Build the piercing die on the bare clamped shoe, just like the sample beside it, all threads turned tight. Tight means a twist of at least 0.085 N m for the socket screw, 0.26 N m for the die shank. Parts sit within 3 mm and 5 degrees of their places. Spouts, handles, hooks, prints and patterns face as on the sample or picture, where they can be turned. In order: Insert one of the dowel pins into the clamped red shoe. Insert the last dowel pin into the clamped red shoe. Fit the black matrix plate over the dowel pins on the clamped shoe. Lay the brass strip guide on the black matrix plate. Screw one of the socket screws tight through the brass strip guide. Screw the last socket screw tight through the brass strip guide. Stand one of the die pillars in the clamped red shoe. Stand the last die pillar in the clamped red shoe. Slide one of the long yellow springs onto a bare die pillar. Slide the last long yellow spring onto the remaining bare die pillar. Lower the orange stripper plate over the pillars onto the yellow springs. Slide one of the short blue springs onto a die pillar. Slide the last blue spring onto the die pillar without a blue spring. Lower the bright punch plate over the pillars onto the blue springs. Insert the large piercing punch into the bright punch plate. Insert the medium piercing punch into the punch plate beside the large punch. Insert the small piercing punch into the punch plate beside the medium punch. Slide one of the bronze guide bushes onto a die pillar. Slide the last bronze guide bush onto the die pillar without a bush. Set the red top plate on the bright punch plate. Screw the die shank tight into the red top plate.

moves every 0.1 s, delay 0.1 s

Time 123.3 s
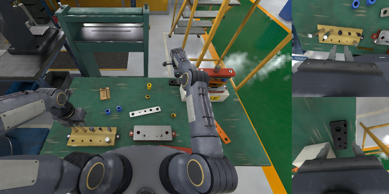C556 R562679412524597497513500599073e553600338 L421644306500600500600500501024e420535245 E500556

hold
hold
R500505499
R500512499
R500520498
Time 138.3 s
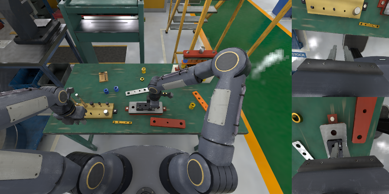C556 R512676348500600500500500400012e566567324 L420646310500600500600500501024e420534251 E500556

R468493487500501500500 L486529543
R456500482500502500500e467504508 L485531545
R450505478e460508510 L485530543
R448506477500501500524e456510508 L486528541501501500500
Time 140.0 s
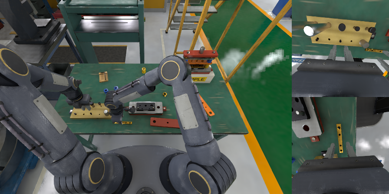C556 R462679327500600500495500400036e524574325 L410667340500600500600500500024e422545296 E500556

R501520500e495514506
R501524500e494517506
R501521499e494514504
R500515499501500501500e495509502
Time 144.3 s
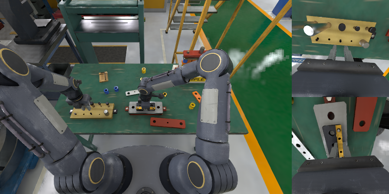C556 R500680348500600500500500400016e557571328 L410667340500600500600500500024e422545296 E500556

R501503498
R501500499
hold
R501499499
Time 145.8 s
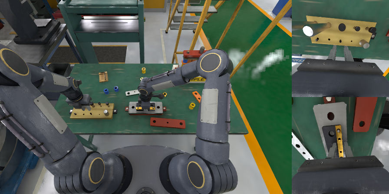C556 R500679347500600500500500400025e557571328 L410668339500600500600500500024e422545296 E500556

R523479495500502496500 L501530500
R535478492500503493500 L501530499
R545477490500504491500e521479481 L501525499
R550477488500505490500 L501515499501499500476
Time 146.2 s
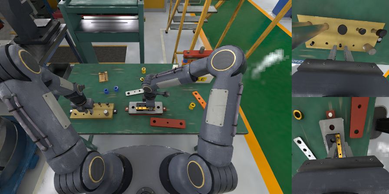C556 R510671345507600500497500400025e562564323 L410680340500600499600500500024e421551304 E500556

R552478488499505490500
R553479487499505490500
R556478487499505489500
R555478486498505489527
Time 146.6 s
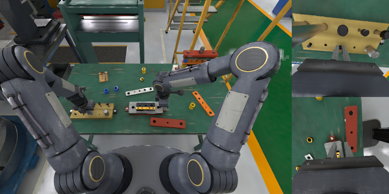C556 R534661340522597498489501401025e572553310 L410682340500600500600500501008e420553306 E500556

R557477486498506488500
R558477486498506488500
R556478486498505489500
R556477486498505489500
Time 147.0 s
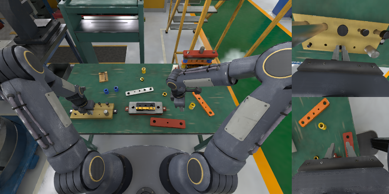C556 R555653335536593494482500402043e577547301 L410682340500600500600500501007e420553306 E500556

R555478487498505489500
R547481489498505490500e510494480
R533486491498503493500
R520491494498502496500
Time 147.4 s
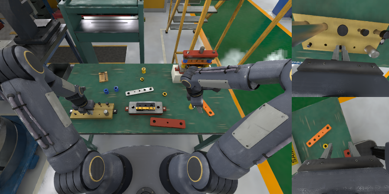C556 R576644331547587488475500403052e581542289 L410682340500600500600500501007e420553306 E500556

hold
R502499499500500499500
hold
hold
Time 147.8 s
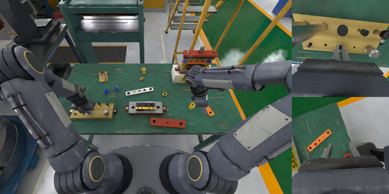C556 R579643330550586487475500403052e582542287 L410682340500600500600500501007e420553306 E500556

L500491499
L501481499
L505470499500498500500
L512465500500495500500
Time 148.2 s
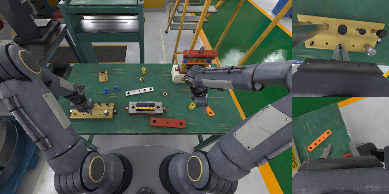C556 R579643330550586487475500403052e582542287 L410677340500600500600500501007e420551304 E500556

R500500499 L523467501500490500500
L535472502500485500500
L545479503500481500500
L550485503499478500500
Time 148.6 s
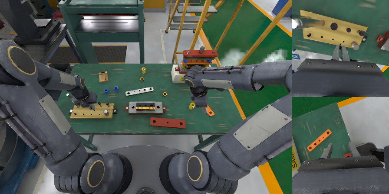C556 R579643330550586487475500403052e582542287 L421665341500600501599500517007e427543296 E500556

L553491503500476500500
L555495503500475500500
L557497503500475499500
L557498504500475499500
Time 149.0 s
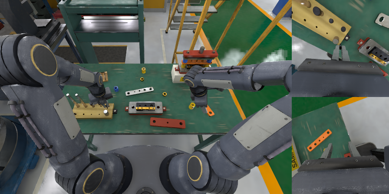C556 R579643330550586487475500403052e582542287 L443661343499600500587501549007e441540296 E500556

L558499504500474500500
L558500503500474500500
L558500503501474499500
L558500503501473499500
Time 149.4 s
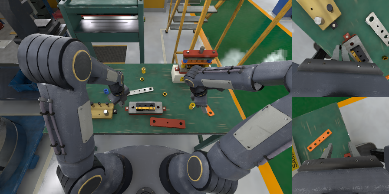C556 R579643330550586487475500403052e582542287 L470661345499600500560500580007e463541297 E500556

L559501504500473500500
L558503504500474500500
L556506504500475499500
L551509503501476499500
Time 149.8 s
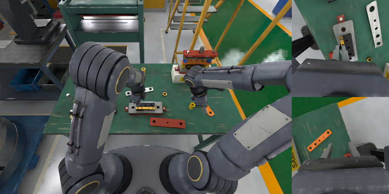C556 R579643330550586487475500403052e582542287 L491662346499600500530501595007e478545295 E500556

L537512502501483499500
L523513501500490500500
L508508501500496499500
hold
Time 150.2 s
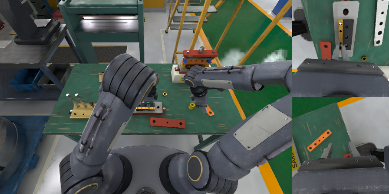C556 R579643330550586487475500403052e582542287 L505667347499600500509500600007e491551295 E500556

hold
L499499499500500500500
L499500499
L499503499
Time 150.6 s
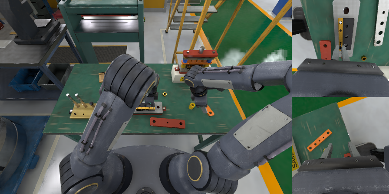C556 R579643330550586487475500403052e582542287 L506668348500600500509500600007e491552295 E500556

L499506499
L499509499
L499510499
L499513499
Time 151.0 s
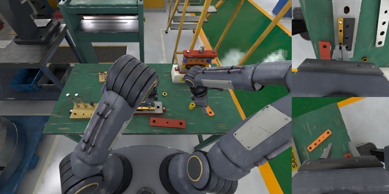C556 R579643330550586487475500403052e582542287 L506670348500600500509500600007e492553297 E500556

L499514499
L499513499
L499509499
L499504499
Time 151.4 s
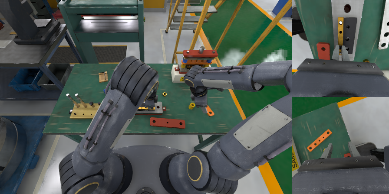C556 R579643330550586487475500403052e582542287 L505676348500600500509500600007e493557300 E500556

hold
hold
L500501499500521500500
L500501499500543500500
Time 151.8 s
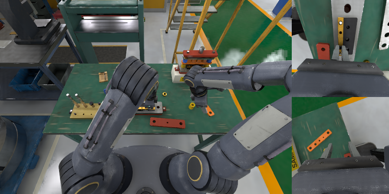C556 R579643330550586487475500403052e582542287 L505676348500600500519500598007e492556300 E500556

L500501499500554500500
L500501499500555500500
L500501499500556500500
L500501499500555500500
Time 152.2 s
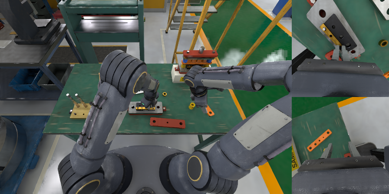C556 R579643330550586487475500403052e582542287 L505676348499600500576500566007e487555304 E500556

L500501499500555499500
L500500499500555499500
L500500499500555500500
L500500500500555500500
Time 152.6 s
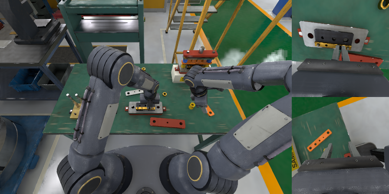C556 R579643330550586487475500403052e582542287 L505676348500600500600500495007e478555309 E500556

L500500500499556500500
L500500500500555500500
L500500500500555500500
L500500500500555500500
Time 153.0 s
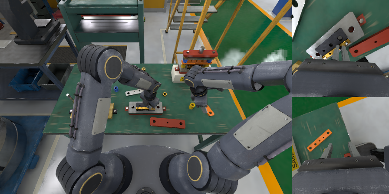C556 R579643330550586487475500403052e582542287 L505676348500600500567500426007e470556314 E500556

L500500499500556499500
L500500499500556499500
L500500499500556500500
L500500499500556500500
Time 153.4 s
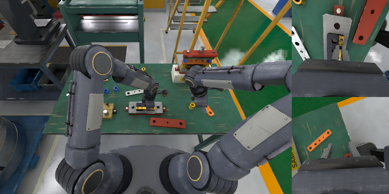C556 R579643330550586487475500403052e582542287 L505676347500600500495500400007e462559318 E500556

L500500499500554500500
L500500499500554500500
L500500499500554500500
L500500499500554500500
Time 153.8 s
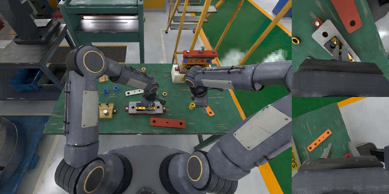C556 R579643330550586487475500403052e582542287 L505676348499600500426500433007e456563322 E500556

L500500499500554500500
L500500499500554500500
L500500499499554500500
L500500499499554500500
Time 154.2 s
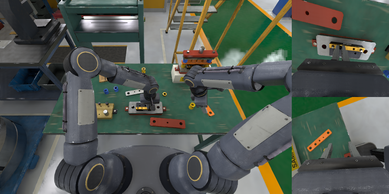C556 R579643330550586487475500403052e582542287 L505676348500600500401499513007e448569327 E500556

L500500499500555500500
L500500499500550499510
L500500499500532500507
L500499499500513500500
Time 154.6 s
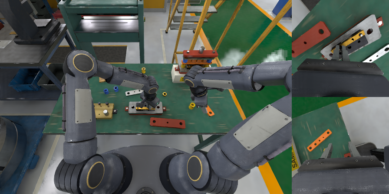C556 R579643330550586487475500403052e582542287 L505677347500600500428500569007e445572328 E500556

hold
hold
hold
hold
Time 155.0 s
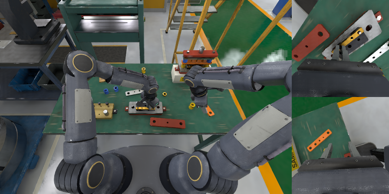C556 R579643330550586487475500403052e582542287 L506676348500600500432500573014e444573329 E500556

hold
L499500499500496500500
L499500499500478500500
L499499499500458500500
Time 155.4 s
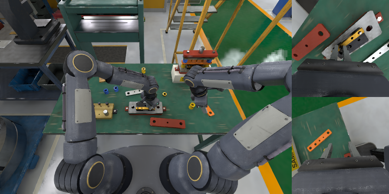C556 R579643330550586487475500403052e582542287 L506677347500600500423500564014e445572328 E500556

L500499500500447500500
L500499500500445500500
L499499499501445500500
L499499499501444500500
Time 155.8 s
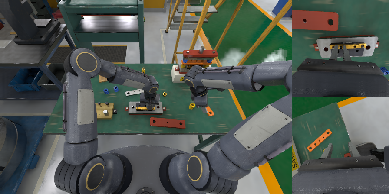C556 R579643330550586487475500403052e582542287 L506677348500600500400500503014e449569326 E500556

L499499499500443500500
L499499499500444500500
L499499499500444500500
L499499499500445500500
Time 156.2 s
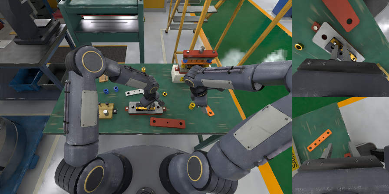C556 R579643330550586487475500403052e582542287 L505676348500600500428500430014e454564323 E500556

L500499499501444500500
L500499499501444500500
L499499499500445500500
L499499499500445500500
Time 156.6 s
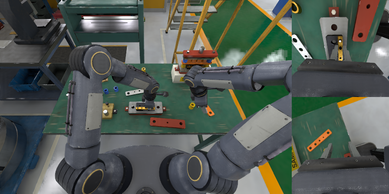C556 R579643330550586487475500403052e582542287 L506676348500600500500500400014e461559319 E500556

L499500499500444500500
L500500499500444500500
L499499499500445500500
L499499499500444500500
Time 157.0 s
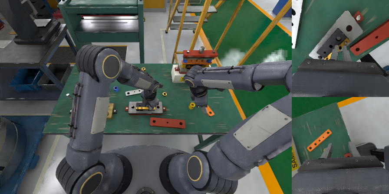C556 R579643330550586487475500403052e582542287 L506676348500600500571500430014e469557315 E500556

L499500499500445500500
L499500499500444500500
L500499499501445500500
L500499499501445500500
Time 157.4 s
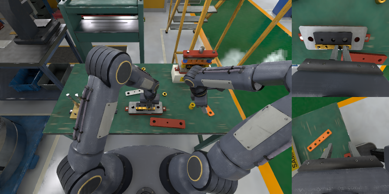C556 R579643330550586487475500403052e582542287 L505676348500600500600500502014e477555310 E500556

L499499499500445500500
L499499499500444500500
L499499499500444500500
L499500499501445500500
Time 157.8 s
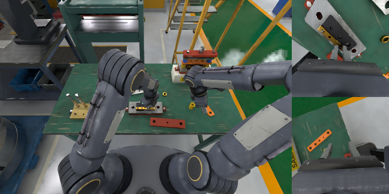C556 R579643330550586487475500403052e582542287 L506676348500600500569500572014e485555305 E500556

L499500499501444500500
L499499499500445500500
L499499499500444500500
L499499499501444500500
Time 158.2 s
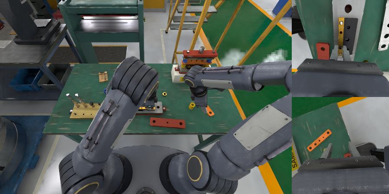C556 R579643330550586487475500403052e582542287 L505676348500600500496500600014e494557300 E500556

L500500499501445500500
L499500499500445500500
L499500499500445500500
L499499499500449500500
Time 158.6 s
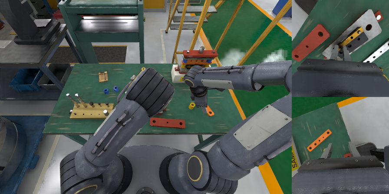C556 R579643330550586487475500403052e582542287 L505676348500600500420500560014e504562293 E500556

L499499499501467500500
L499499499501487500500
hold
L499500499500500500485
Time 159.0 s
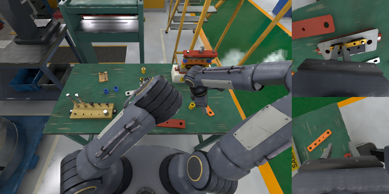C556 R579643330550586487475500403052e582542287 L505676348500600500406499533014e507563291 E500556

hold
hold
hold
hold
L500499499
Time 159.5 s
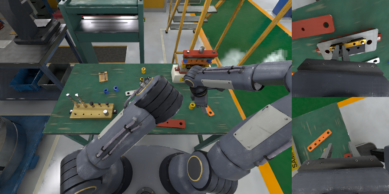C556 R579643330550586487475500403052e582542287 L505676348499600500406499533008e507563291 E500556

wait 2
L500499499500522499500
L500499499500545499500
L500499499500556500500
L500499499500555500500
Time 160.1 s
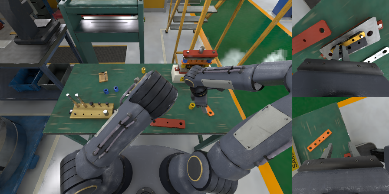C556 R579643330550586487475500403052e582542287 L505676348500600500426499567008e504561293 E500556

L500499499499556500500
L500499499499556499500
L500499499499556499500
L500499499500556499500
